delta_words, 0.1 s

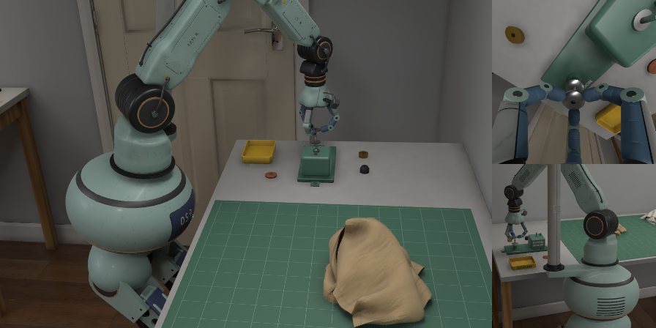R 165 692 1615, 0 100 1, -100 0 -2, 28, tips 0 -22 132, 19 11 131, -19 11 131. Base. Camera 1549, -2 44 90, 100 5 0

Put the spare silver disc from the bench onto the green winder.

R down 5 close 15t500504498i496497497m505497497
